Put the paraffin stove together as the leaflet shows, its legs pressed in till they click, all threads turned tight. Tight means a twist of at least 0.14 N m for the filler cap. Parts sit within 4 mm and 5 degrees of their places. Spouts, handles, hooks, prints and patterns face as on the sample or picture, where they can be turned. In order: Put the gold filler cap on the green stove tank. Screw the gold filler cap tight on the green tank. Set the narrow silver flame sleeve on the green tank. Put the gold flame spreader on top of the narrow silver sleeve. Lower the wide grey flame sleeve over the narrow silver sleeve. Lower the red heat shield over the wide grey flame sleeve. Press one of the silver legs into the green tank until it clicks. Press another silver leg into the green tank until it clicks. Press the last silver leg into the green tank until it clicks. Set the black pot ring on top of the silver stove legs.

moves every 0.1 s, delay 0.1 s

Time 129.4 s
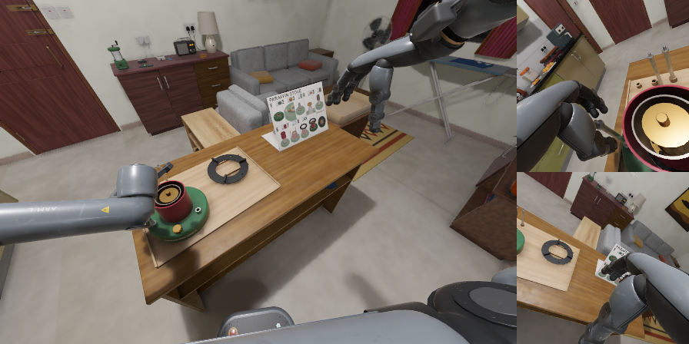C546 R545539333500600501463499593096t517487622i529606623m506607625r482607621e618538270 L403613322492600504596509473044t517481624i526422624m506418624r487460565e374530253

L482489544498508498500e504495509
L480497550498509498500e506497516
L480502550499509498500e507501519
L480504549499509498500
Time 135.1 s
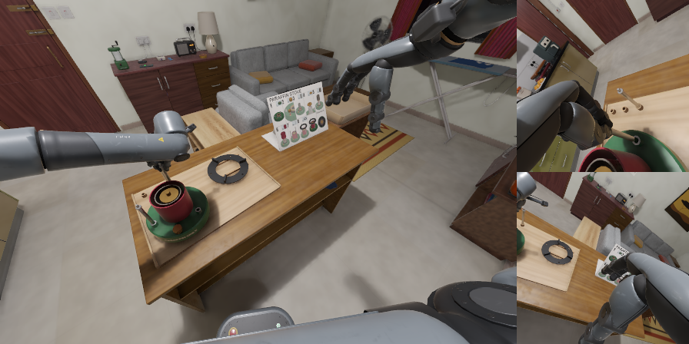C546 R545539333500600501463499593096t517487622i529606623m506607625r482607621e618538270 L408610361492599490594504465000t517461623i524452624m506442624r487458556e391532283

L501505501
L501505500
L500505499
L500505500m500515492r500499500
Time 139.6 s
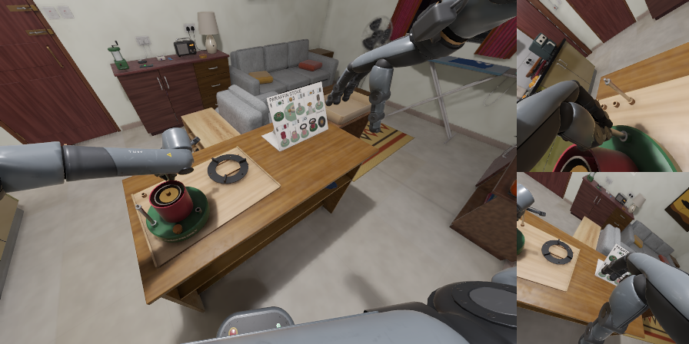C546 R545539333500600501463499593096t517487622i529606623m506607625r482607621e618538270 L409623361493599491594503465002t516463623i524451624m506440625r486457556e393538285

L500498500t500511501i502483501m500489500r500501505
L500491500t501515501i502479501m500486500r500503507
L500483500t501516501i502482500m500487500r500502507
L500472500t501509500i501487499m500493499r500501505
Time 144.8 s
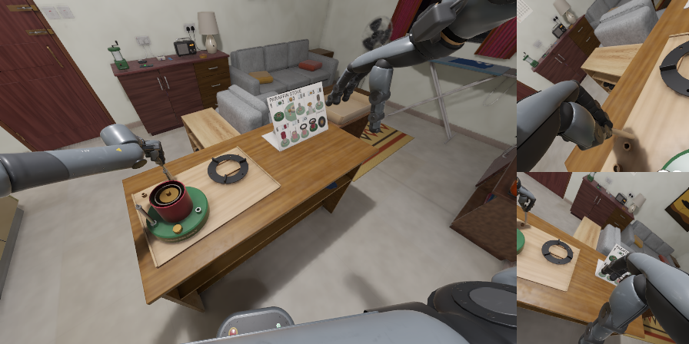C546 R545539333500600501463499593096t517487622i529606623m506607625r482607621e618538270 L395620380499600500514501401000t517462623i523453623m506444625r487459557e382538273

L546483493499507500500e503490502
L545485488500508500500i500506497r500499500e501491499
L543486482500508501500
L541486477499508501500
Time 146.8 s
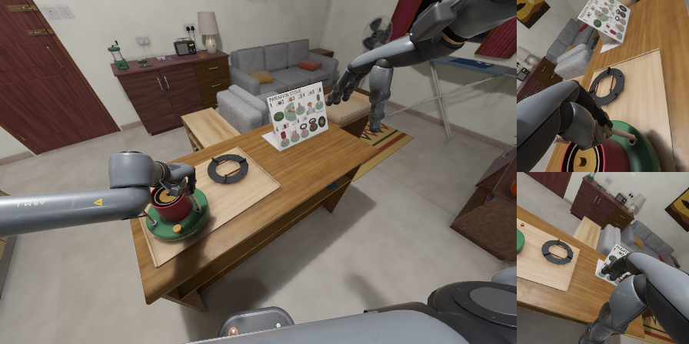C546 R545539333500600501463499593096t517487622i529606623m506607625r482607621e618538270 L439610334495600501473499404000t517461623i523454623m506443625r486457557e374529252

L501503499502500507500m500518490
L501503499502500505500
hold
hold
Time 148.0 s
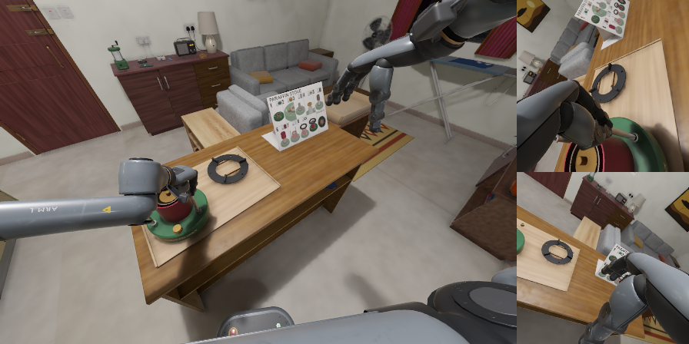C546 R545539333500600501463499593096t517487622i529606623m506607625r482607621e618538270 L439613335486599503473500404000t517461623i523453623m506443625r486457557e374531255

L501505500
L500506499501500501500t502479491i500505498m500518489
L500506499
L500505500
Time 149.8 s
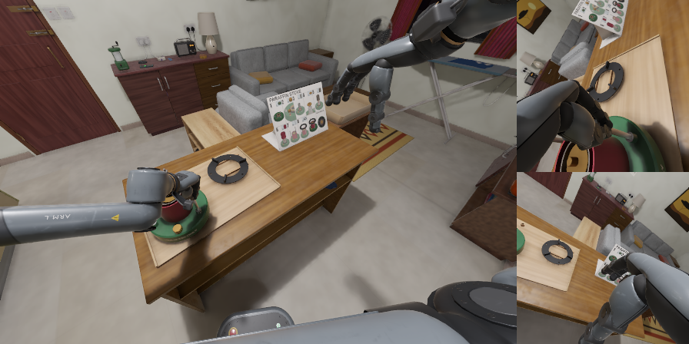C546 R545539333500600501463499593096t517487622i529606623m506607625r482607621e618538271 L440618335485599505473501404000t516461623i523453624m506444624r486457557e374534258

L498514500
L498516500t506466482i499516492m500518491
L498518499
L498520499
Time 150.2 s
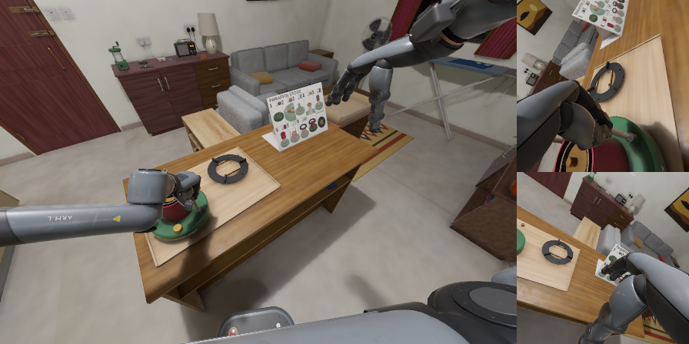C546 R545539333500600501463499593096t517487622i529606623m506607625r482607621e618538271 L440619336485599506473502404000t516462623i523454623m506444624r486457557e374535259

L498519500
L498518500
L498519500e502505506
L498519500
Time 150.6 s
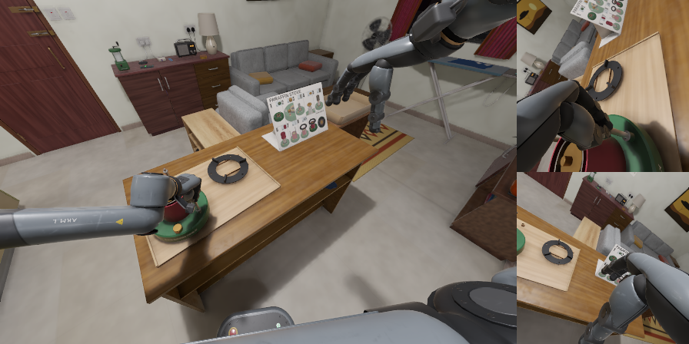C546 R545539333500600501463499593096t517487622i529606623m506607625r482607621e618538271 L439622335485599506473502404000t515461623i523455623m506443624r486457557e374536259

L498516500
L498515500
hold
hold
hold
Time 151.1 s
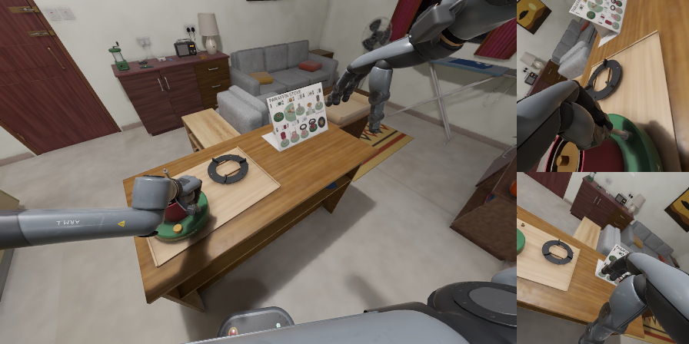C546 R545539333500600501463499593096t517487622i529606623m506607625r482607621e618539271 L439624335485599506473502404000t514461623i523456623m506443624r486457557e375537260

L499507500499499500500
L499502500500499501500
L500501501
L500501501500500500500
hold
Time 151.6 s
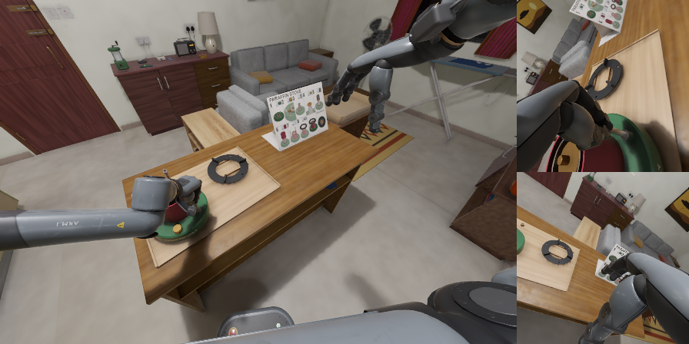C546 R545539333500600501463499593096t517487622i529606623m506607625r482607621e618538270 L440623334484599506474502404000t514461623i523455623m506443625r486457557e375537259

hold
L500500501t506473488i499510495m500515493
Lt502491497i500504498m500505498
Lt500501500i500499500m500499500
L500499501t500501500i500498500
Lt500501500i500498500m500499500
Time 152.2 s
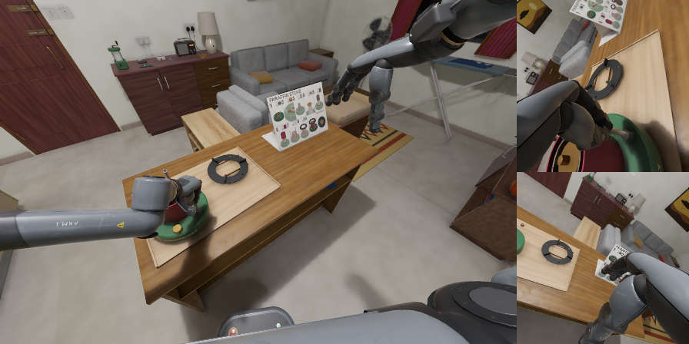C546 R545539333500600501463499593096t517487622i529606623m506607625r482607621e618538270 L440623334484599506473502404000t514463623i523455623m506442625r486457557e375537259

Lt501501499i500497500m500499499
Lt501504500i501488502m500495499r500501502
L500498500t502510500i502479501m500489499r500501505
L500492500t503513501i502474501m500489500r500501505
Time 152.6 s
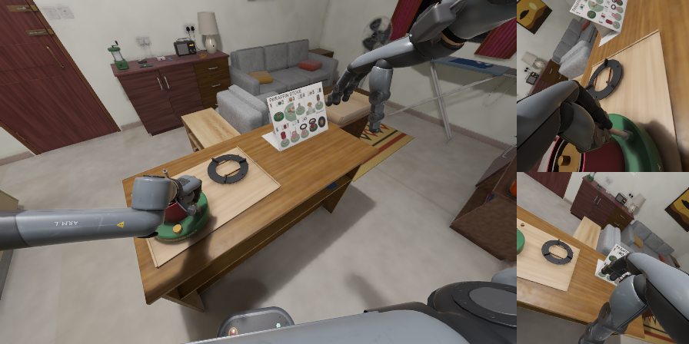C546 R545539333500600501463499593096t517487622i529606623m506607625r482607621e618538270 L440623334484599506473502404003t514465623i524452623m506439625r486457557e375537259

L500486500t502508501i502483500m500494500r500501505
L500481499i501494501m500499500r500501505
L500478499i500501501r500501505
L500477499i500503501m500501500
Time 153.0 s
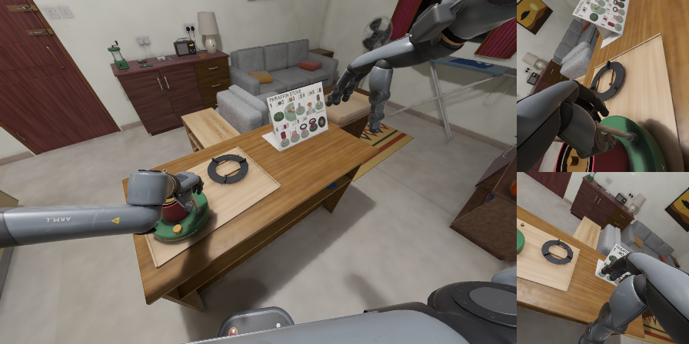C546 R545539333500600501463499593096t517487622i529606623m506607625r482607621e618538270 L440617334484599506474502404031t516476624i526428624m506430625r487459563e374534257

L500477500
L500480500
L499485500
L500491500
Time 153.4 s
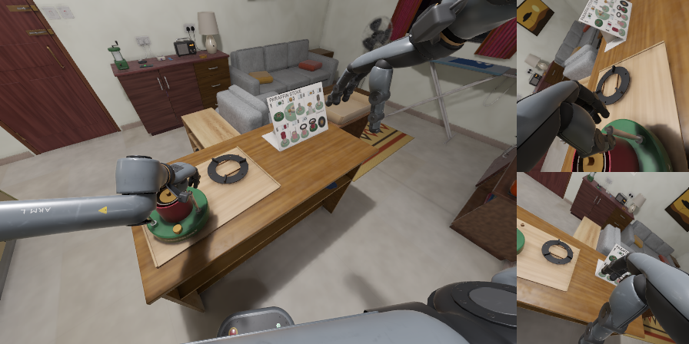C546 R545539333500600501463499593096t517487622i529606623m506607625r482607621e618538270 L439608334484599506474502404029t516476624i526431625m506431625r487460567e374530253

hold
hold
hold
Lt500501500i500498500m500501500
Lt500508501i501489502m500508496
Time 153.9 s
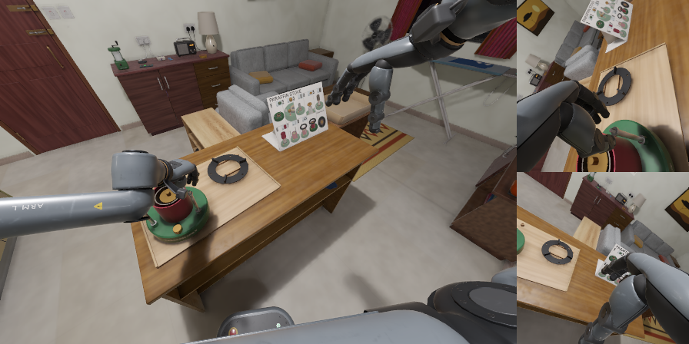C546 R545539333500600501463499593096t517487622i529606623m506607625r482607621e618538270 L439605334484599506474502404029t516476624i525431625m506431625r487460567e374529252

Lt500521501i502476502m500521478
Lt501530499i503472500m500522463
Lt501529497i503474497m500515460
Lt500520497
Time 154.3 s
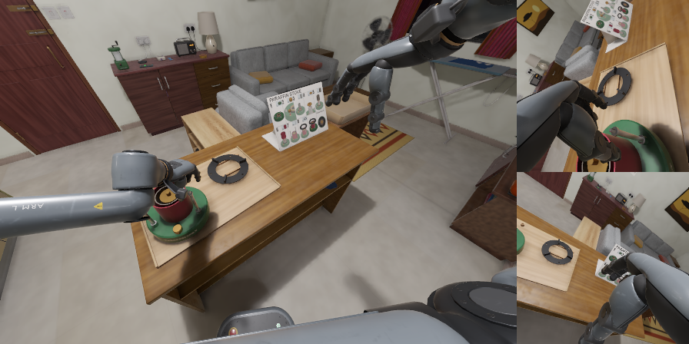C546 R545539333500600501463499593096t517487622i529606623m506607625r482607621e618538270 L439605334484599506474502404053t517498625i528406627m506453596r487460567e374529252

Lt500510498m500503489
Lm500501494
hold
hold
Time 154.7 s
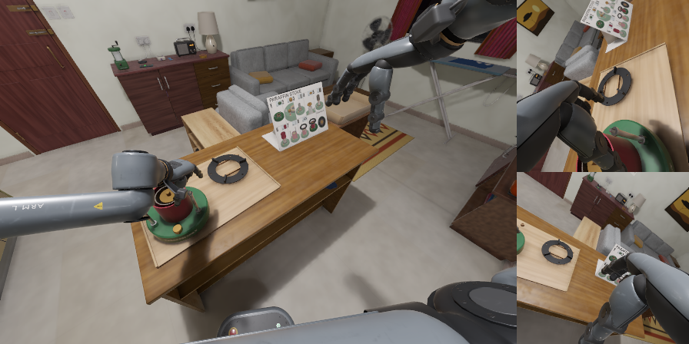C546 R545539333500600501463499593096t517487622i529606623m506607625r482607621e618538270 L439605334484599506474502404071t517513622i529395624m506456577r487460567e374529252

L505497504500499499500t500495501i499510501e503496506
L511495510500497499500t500489502i499515501
L518502519499495499500i499515501
L523511528499492498500t500488501i500505500
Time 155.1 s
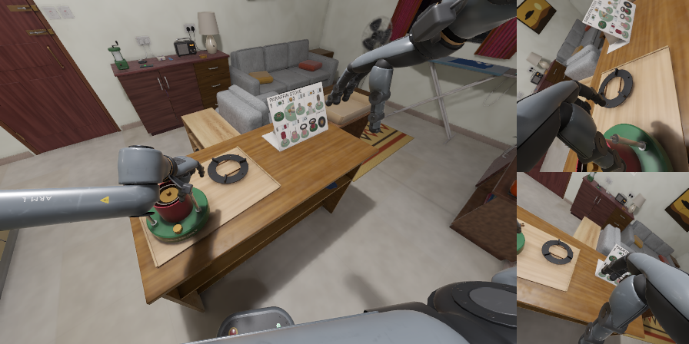C546 R545539333500600501463499593096t517487622i529606623m506607625r482607621e618538270 L443604338485599506477502403058t517506623i528407625m506456576r487460567e376528256

L523518534499490497500t500495500i500504500
L521523538499490496500t500496500i500502500
L517527539500490496500i500501500e525518538
L514529539500490496500t500494500i500506500m500501499r500500499e525519533
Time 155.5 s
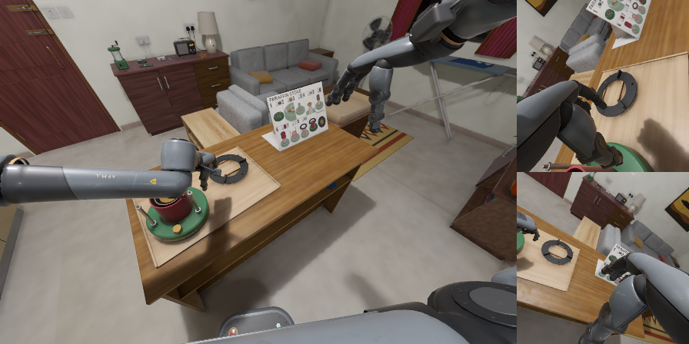C546 R545539333500600501463499593096t517487622i529606623m506607625r482607621e618538270 L452613353489599501491500400048t517498624i527412625m506456575r487460567e384533274

L510530540500490496500t500499500i500501500r500501500e527522530
L506531541500490497500t500497500i500504500r500501500
L501532540501491497500t499500500i500497500r500500501
L498532538501491497500
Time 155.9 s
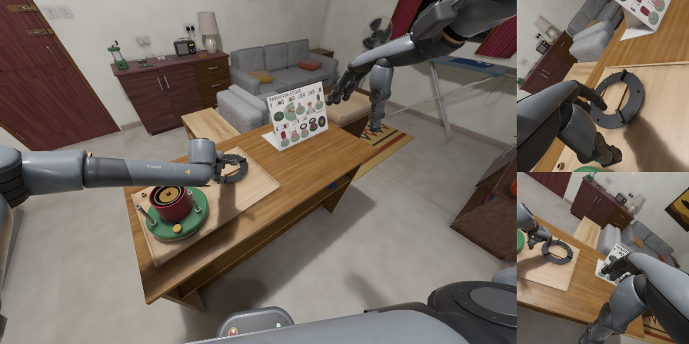C546 R545539333500600501463499593096t517487622i529606623m506607625r482607621e618538270 L456626370494600499506499400043t517495624i527415625m506457575r487460567e396542288

L495531532501492497500
L495529524501495498500e519520510
L495524515501497499500
L497516507
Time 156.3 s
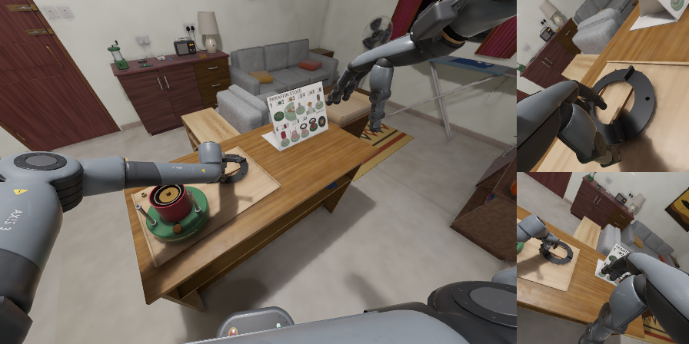C546 R545539333500600501463499593096t517487622i529606623m506607625r482607621e618538270 L455639383498600499516499401044t516495624i527412625m506457575r487460567e406553295

L498509502
hold
hold
hold
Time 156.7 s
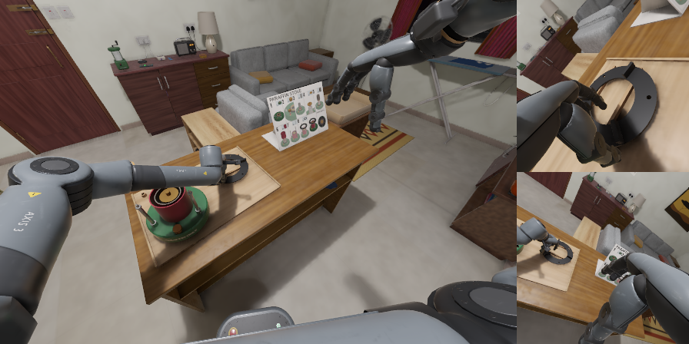C546 R545538333500600501463499593096t517487622i529606623m506607625r482607621e618538270 L454643384498600499517500401044t516495624i527412625m506457575r487460567e408556295

L500505499500500499500i500503500
L500511498t501497500i500505500
L500515499
L500515499i499505500
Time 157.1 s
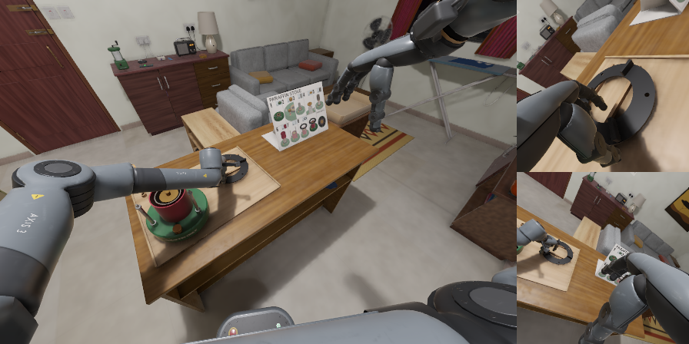C546 R545538333500600501463499593096t517487622i529606623m506607625r482607621e618538270 L454646384499600499517500401042t517494624i527415625m506457575r487460567e408558295

L500512500t500498500i500505500
L500509500501500500500t500498500i500505500
Lt500498500i500505500
Lt500498500i500505500
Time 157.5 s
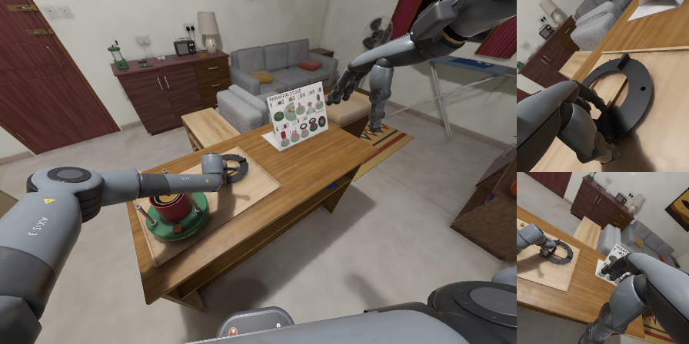C546 R545539333500600501463499593096t517487622i529606623m506607625r482607621e618538270 L454651384499600500517500401036t517492624i526421625m506457575r487460567e409561295

Lt500497500i500505500
Lt500497500i500505500
Lt500496500i500505500
Lt500496500i500505500
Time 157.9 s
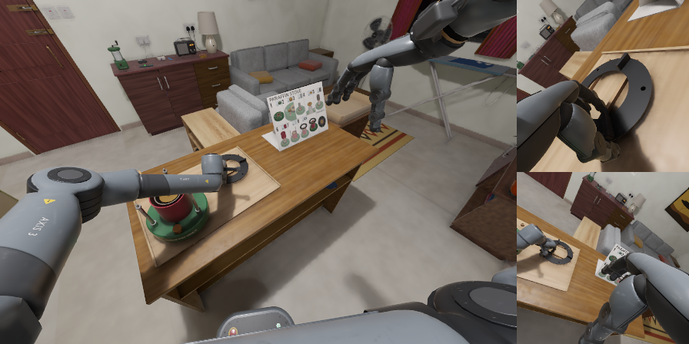C546 R545538333500600501463499593096t517487622i529606623m506607625r482607621e618538270 L454651384499600500517500401031t517489624i526427625m506457575r487460567e409562295

Lt500496500i500505500
Lt500495500i500506500
Lt500495500i500506500
Lt500499500i500502500
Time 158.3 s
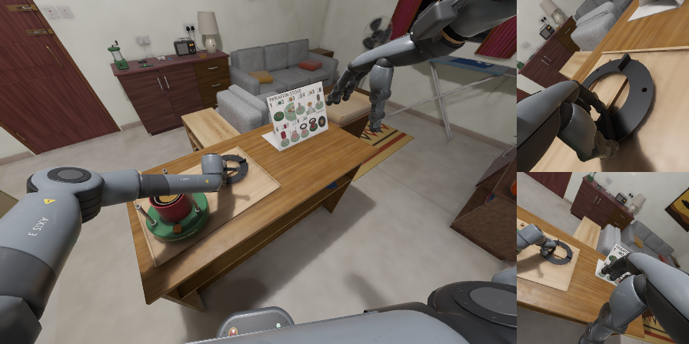C546 R545539333500600501463499593096t517487622i529606623m506607625r482607621e618538270 L454651384499600500517500401024t517485624i525432626m506457575r487460567e409562295

Lt501485497i499515495m500500499r500500498
Lt502470492i498527488m500500497r500500497
Lt504460487i497536482
Li497534483m500500497r500500497
L501496499502500500500t507460487i497536482m500500497r500500497
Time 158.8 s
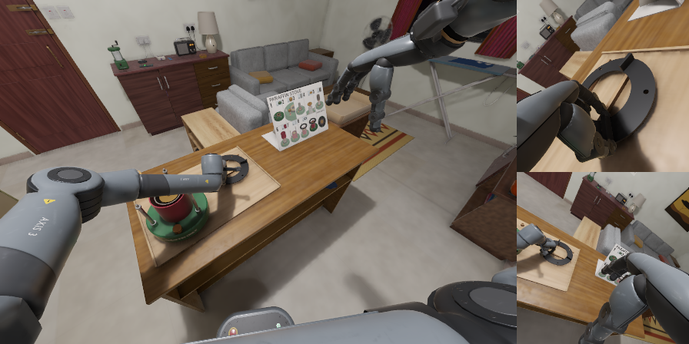C546 R545539333500600501463499593096t517487622i529606623m506607625r482607621e618538270 L454651384499600500517500401020t514482623i525434625m506457572r487460564e409562295

L501491499503500500500m500500497r500500497
L500486499504500500500t510461487m500500497r500500497
L500484500e495490500
L499489500502500501500m500500497r500500497
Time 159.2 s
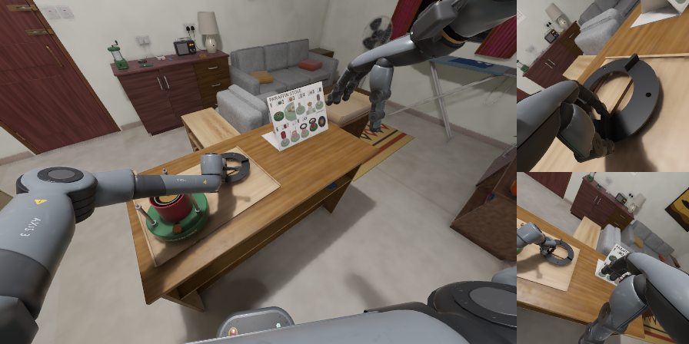C546 R545539333500600501463499593096t517487622i529606623m506607625r482607621e618538270 L455647384499600505517505402020t512481623i525434625m506456568r487460561e407561294

hold
hold
Lt511461487m500499498r500499498
L500498499
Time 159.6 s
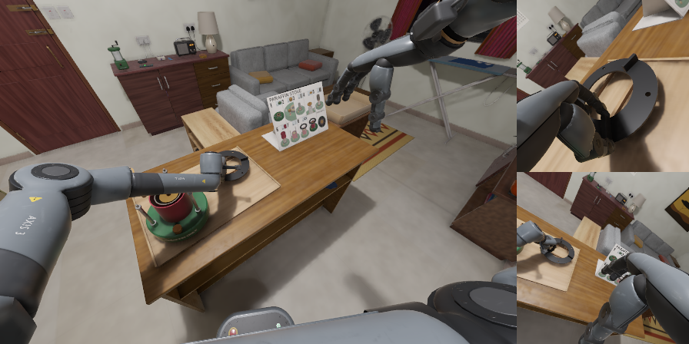C546 R545539333500600501463499593096t517487622i529606623m506607625r482607621e618538270 L455645384498600506517506402020t512481623i525434625m506456566r487460558e406558294

L499492499
L498483499500501500500t511461487i497537481m500499498r500499499
L494472496500505500500
L489464492500510500500
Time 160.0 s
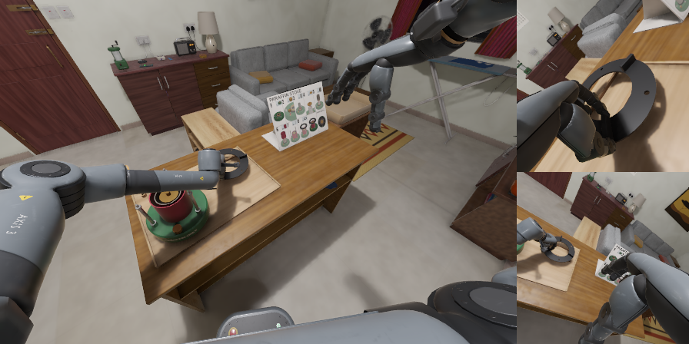C546 R545539333500600501463499593096t517487622i529606623m506607625r482607621e618538270 L454640383498600505515506401021t515482623i525434625m506455564r487458557e405556293

L480461487500516499500e469466480
L474461483500521499500e467462474
L471463480500524500500
L469467478500525500500
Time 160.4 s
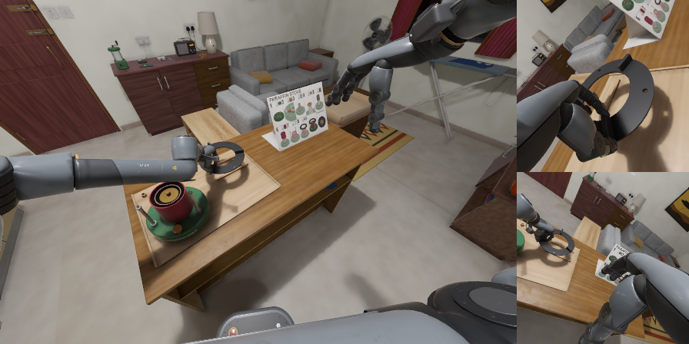C546 R545539333500600501463499593096t517487622i529606623m506607625r482607621e618538270 L445624377500600506489506401022t517482623i525434625m506455563r487458556e393543285

L472473480499523500500
L475479483499520500500
L477481486499519500500
L477484486500518500500
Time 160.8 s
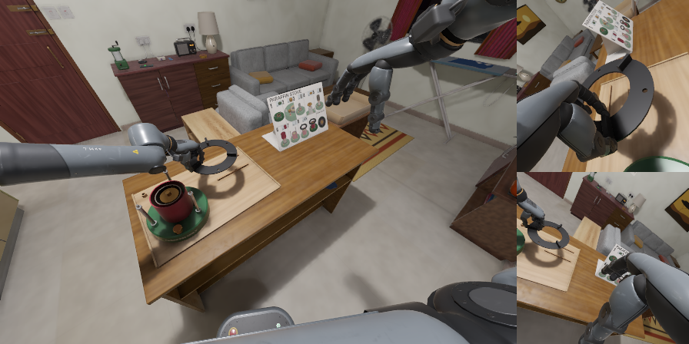C546 R545539333500600501463499593096t517487622i529606623m506607625r482607621e618538270 L433613369502600505457505410022t517482624i525434625m506455563r487458556e385529274

L478485486500518500500
L479486485499518500500e485513481
L475485482499521500500e484519481
L467483479499526500500e487515482
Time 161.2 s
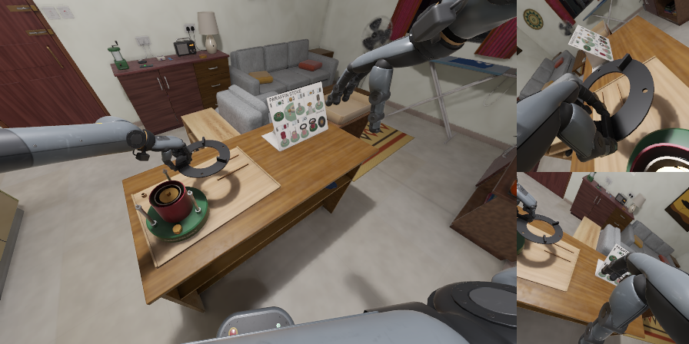C546 R545539333500600501463499593096t517487622i529606623m506607625r482607621e618538270 L424606362503600504434505425022t517482624i525434625m506455563r487458556e380526266

L466482478499528499500
L467484477499529499500
L467488477499529500500
L466492477499528500500
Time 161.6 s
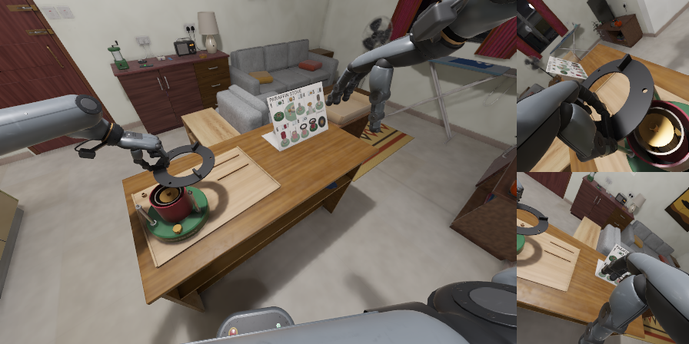C546 R545539333500600501463499593096t517487622i529606623m506607625r482607621e618538270 L409599352504600503409505459022t517482624i525434625m506455563r487458556e376531259

L468500479499526499500
L471508481499524499500
L480513487498516500500e503505509
L491514494498508501500
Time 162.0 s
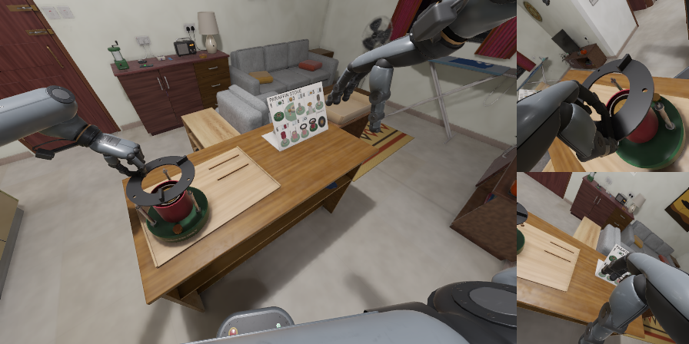C546 R545539333500600501463499593096t517487622i529606623m506607625r482607621e618538270 L396600343505600501400505494022t517482624i525434625m506455563r487458556e376534260

L498509498
L500504499
hold
hold
hold
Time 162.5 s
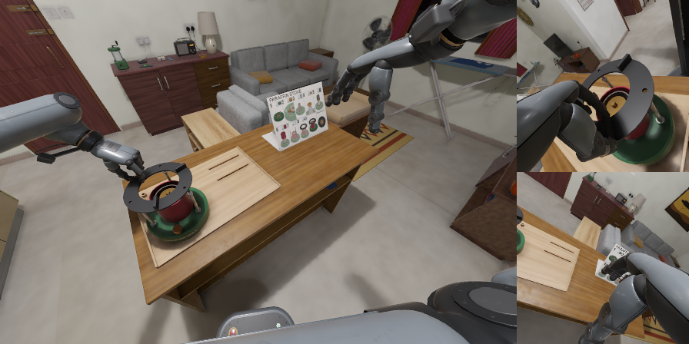C546 R545539333500600501463499593096t517487622i529606623m506607625r482607621e618538270 L395603342504600499400504499022t517482624i525434625m506455563r487458556e376535262

L502500501500499500500
L504500502501498502500
L504502502
L502503501
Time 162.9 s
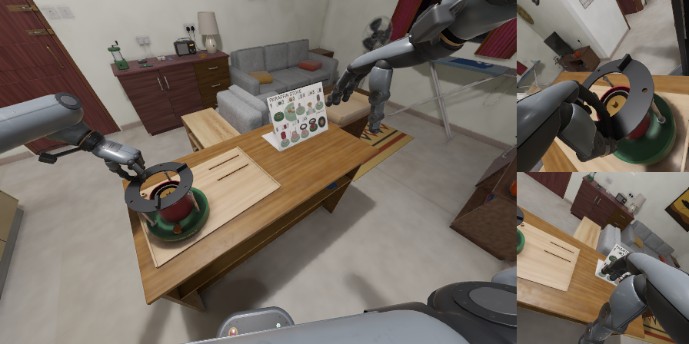C546 R545539333500600501463499593096t517487622i529606623m506607625r482607621e618538270 L396604343503600500400503497022t517482624i525434625m506455563r487458556e376535261

L501505500
L500506499
L500506499
L500505500
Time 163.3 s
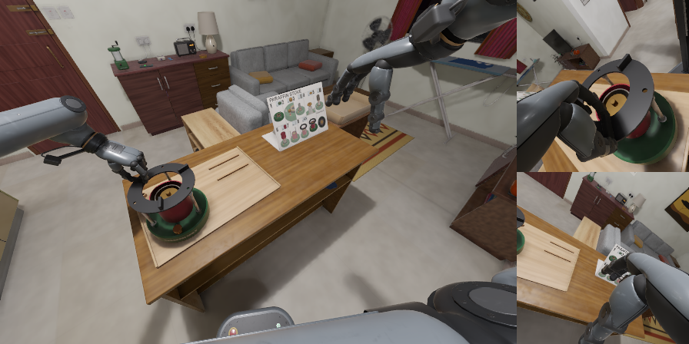C546 R545539333500600501463499593096t517487622i529606623m506607625r482607621e618538270 L396606343502600500400502497022t517482624i525434625m506455563r487458556e376535262

L500504500
L500504500
L500505500
L500505500
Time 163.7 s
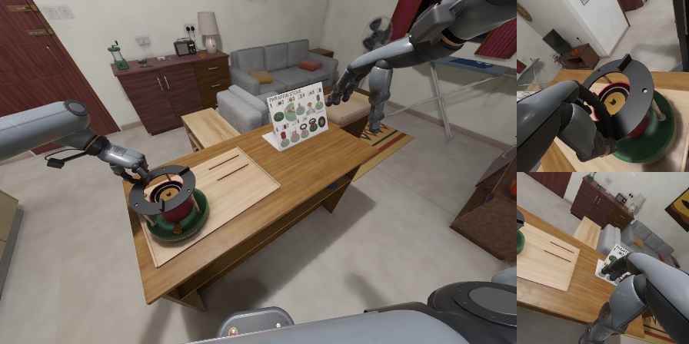C546 R545539333500600501463499593096t517487622i529606623m506607625r482607621e618538270 L396608343502600500400502497022t517482624i525434625m506455563r487458556e376536262

L500505500
L500504500
hold
hold
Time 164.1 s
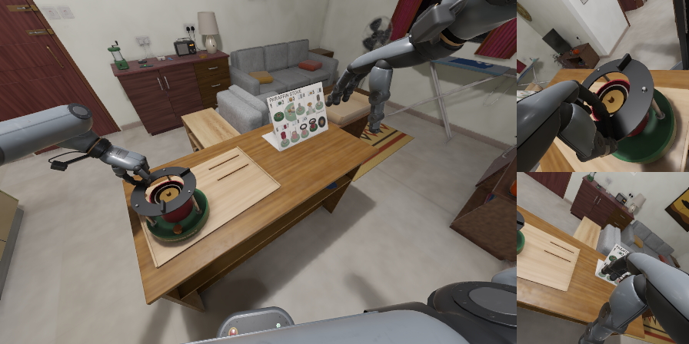C546 R545539333500600501463499593096t517487622i529606623m506607625r482607621e618538270 L396610343502600500400502497022t517482624i525434625m506455563r487458556e377537263

L500500499500500501500t506471493i498527489r500499500
L500499499t502491499i499508498r500499500
Lt500501500i500499500r500501500
L500499500t500501500i500499500r500501500
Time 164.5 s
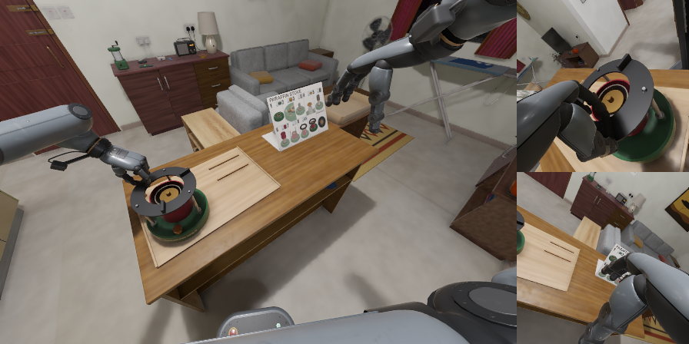C546 R545539333500600501463499593096t517487622i529606623m506607625r482607621e618538270 L396610343501600500400501497023t517483624i525433625m506455563r486457556e376537262

Lt500502500i500499500
L500498500t500502500i500499500
L500493500t501504500i501493500m500501502r500500502
L500485499t500508499i501486499m500500506r500501505
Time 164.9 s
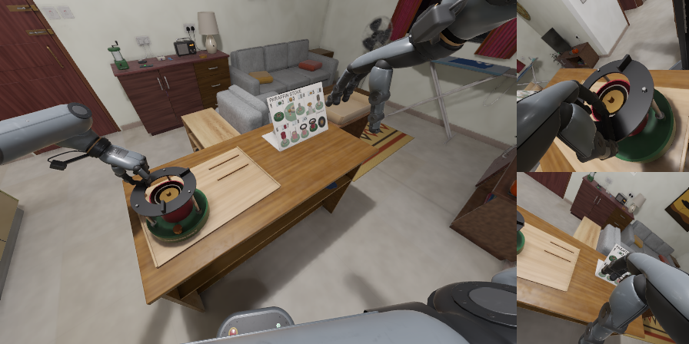C546 R545539333500600501463499593096t517487622i529606623m506607625r482607621e618538270 L396609343501600500400501497027t516486624i526430625m506455563r487458556e376537262

L501476496500498500500t500511500i501483500m500500507r500502506
L502468492500496500500i501486500m500500506r500502506
L504464483500493500500m500500505r500500505
L506464474499490501500m500501505r500500504
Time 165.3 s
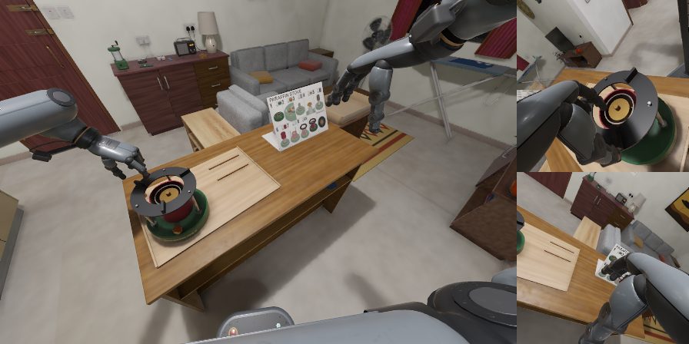C546 R545539333500600500463499593096t517487622i529606623m506607625r482607621e618538270 L397598340501600500400501492046t516496624i527413625m506455570r487460563e375533258

L507466468499488501500
L507470466500487500500t500499500
L507475469500487500500
L507481473499489501500
